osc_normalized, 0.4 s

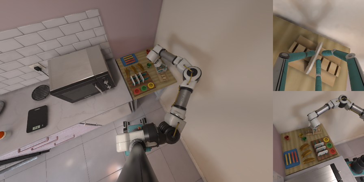R 658 -408 963, 6 -58 -81, -99 -11 0, 21, tips 0 -17 199, 14 9 199, -14 8 199. Base. Camera 92 -18 1814, 38 -6 -92, -16 -99 0

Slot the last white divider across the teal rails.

[0.002, -0.001, -0.070, 0.000, 0.000, 0.000, 0.76, 0.000, 0.000, 0.000, 0.000, 0.000, 0.000, 0.000, 0.000, 0.000, 0.000, 0.000, 0.000]
